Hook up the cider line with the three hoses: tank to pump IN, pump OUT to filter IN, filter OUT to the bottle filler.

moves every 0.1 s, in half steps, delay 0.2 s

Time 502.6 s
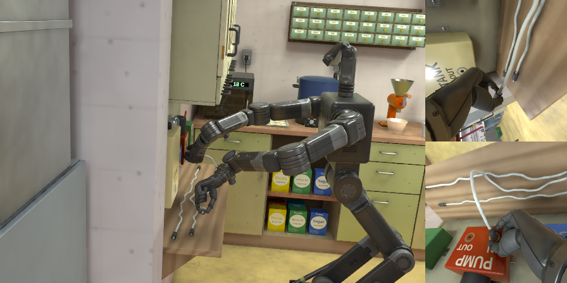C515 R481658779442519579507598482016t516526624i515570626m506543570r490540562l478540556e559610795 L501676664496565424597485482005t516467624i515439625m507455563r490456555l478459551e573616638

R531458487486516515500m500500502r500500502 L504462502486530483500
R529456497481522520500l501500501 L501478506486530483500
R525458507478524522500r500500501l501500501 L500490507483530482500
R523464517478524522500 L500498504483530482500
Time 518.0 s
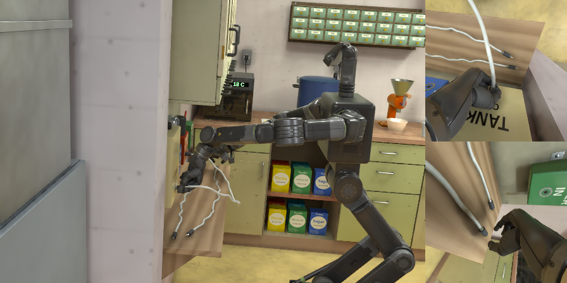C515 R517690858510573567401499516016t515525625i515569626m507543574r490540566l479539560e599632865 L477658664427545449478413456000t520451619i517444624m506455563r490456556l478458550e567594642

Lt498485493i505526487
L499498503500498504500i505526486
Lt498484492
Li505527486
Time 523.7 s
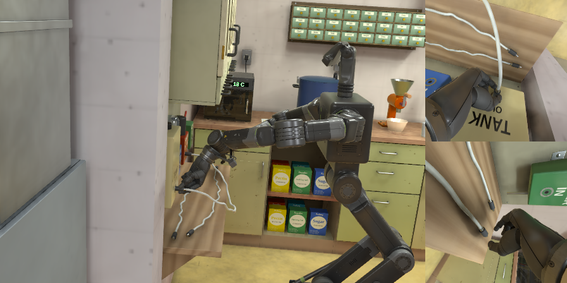C515 R517690858510573567401500516016t515525625i515569626m507543574r490540566l479539560e599631866 L480659667427534441497412453001t514462623i515436626m507455562r490457556l478458551e568595640

R501506497500496500500 L507498500t505478490i504527489
R499518494500492500500 L504496500t502491497i501511497
R498528492500488500500 Lt500501500i499500500
R498530492500488500500 Lt499502500i497499500
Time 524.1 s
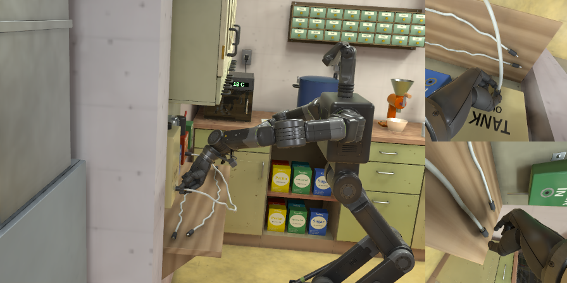C515 R517691858509573567401500514016t515525625i515569626m507543574r490540566l479539560e599631866 L480659667427534440497412453001t515462623i519436626m507455562r490457556l478458551e569595640

R499528498 Lt500502500i499499499
R501522502t500503500i500496500 L503498501t500502500i499499499
R501512502t500505500i500494500 L505496504t501506500i500496499m500500501r500501501l500501501
R501504502t500505500i500494500 L512492509t501509501i500496500m500501506r500502504l501502503
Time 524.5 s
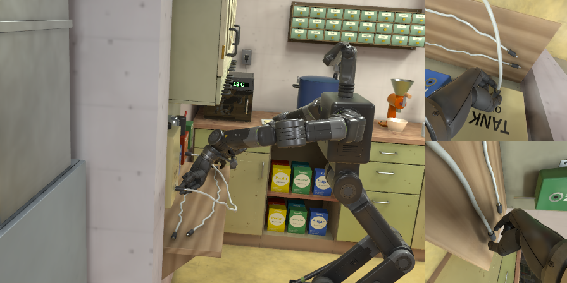C515 R516697857505573568400500508016t515525625i515569626m507543574r490540566l479539560e599633865 L480659667428535440497412453005t514464623i516433626m507455562r490457556l478458551e569595640

Rt500505500i501494500 L523482519501498502500i500498500m500502507l501502506
Rt500505500i501494500 L532476528502496503500t500505501i499501500m500501507r500501506l500501504e502484499
Rt500505500i501493500 L532480535508490507500m500500506l500500502
Rt501505498i501492497 L526488538514482508500i500502500m500500502r500500504l500500502
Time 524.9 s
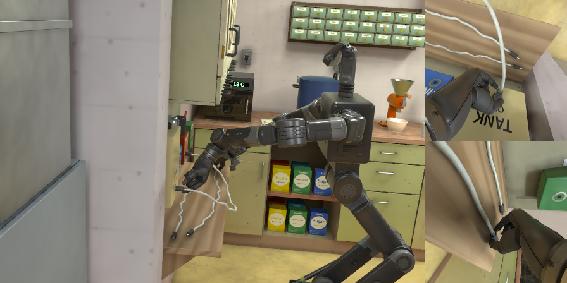C515 R516699857505573568400500508008t515530625i515563626m507543574r490540566l479539560e599634864 L482657669428535440497412452014t515472623i515430626m507457568r490459559l478460554e569594640

Rt502517494i503482493m500500498r500500498l500501498 L516498537519476512500m500500502
Rt503525490i505475489m500500497r500500497l501500497 L510506533521472513500m499499502r500500502
R503496501t502518494i503484494m500500497r500500497l501501497 L507514528522472515500r500500502l501500501
R502496503t502518494i503483494m500500497r500500497l501501497 L507518524523470517500m500499501l501500501
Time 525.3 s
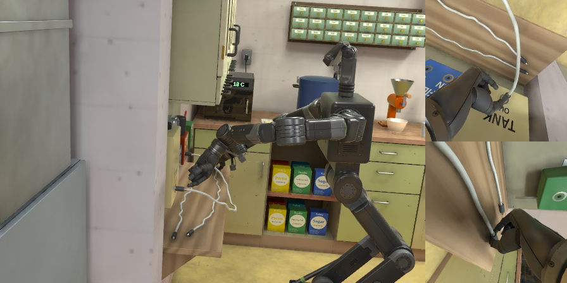C515 R516699857505573568400500508004t515532624i516559625m507543573r490540565l478539558e599634864 L487655677433536435510418444015t515474624i515431626m507457573r490459564l478460558e568593641

R503494517t501515495i502486495m500500497r500500497 L506522519523472517500
R504492530m500500497r500500497l500500498 L506524515525472516500l500501501
R506492547m500500497r500500497l500500498 L504528511525472516500
R506494554t502515495m500500497l500500498 L505530509525472516500
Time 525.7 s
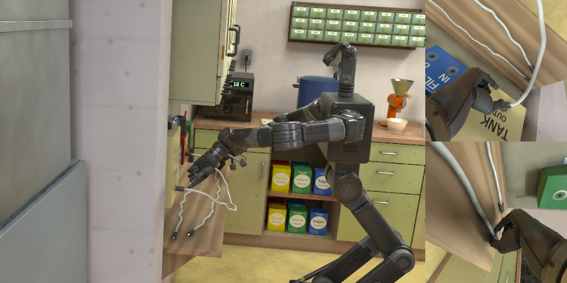C515 R516698859505573568400500508004t515533624i516560626m507544569r490540561l479540555e600634865 L489660681443540428531430436015t515474624i515432626m506456574r490459566l479460559e567598643

R505496553m500500497r500501497l500501498 L504532507523472517500
R504496539 L504534502523474517500
R503496521m500500497l500501499 L504536500525474516500l501500500e503530501
L506538494526472517500e505528497
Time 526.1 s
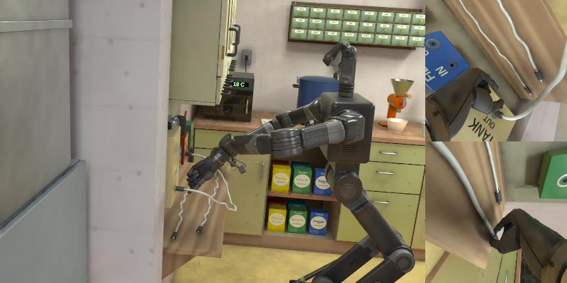C515 R517698870505573568400500508004t515533624i516560626m507544565r490541558l478541552e603631868 L490666683453547425551445433015t515474624i515432626m507456574r490459566l478461559e566604644

Rm500501498r500501499l500501499e496494500 L505538493526472517500
L505538493525474516500
L504538491525474516500
Rr499502499 L507540489527474515500
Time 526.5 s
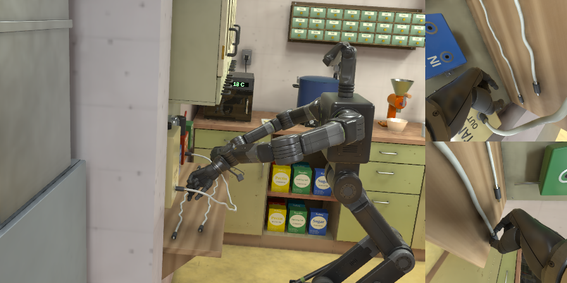C515 R517698871505573568400500508005t515533624i516560626m507544563r490541556l478542551e604630869 L491675683461556426569464437015t515474624i515432626m507456574r490459566l479461559e567610643

L508538486527474515500
L508534486525474516500
L508534486525474516500
L508530486525476516500
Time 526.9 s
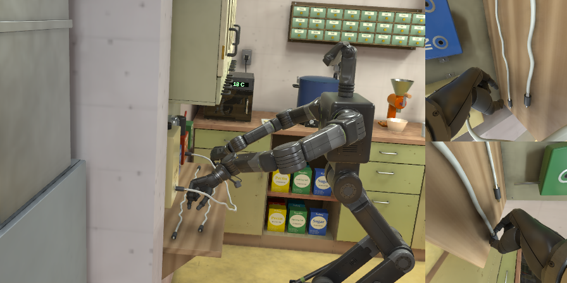C515 R517698871505573568400500508005t515533624i516560626m507545562r490543556l478542551e604630869 L492683681468565431582483446015t515474624i515432626m507456574r490459566l479461559e570617642

L506524487520482511500
L504514491513488506500
L502506496506494503500
hold
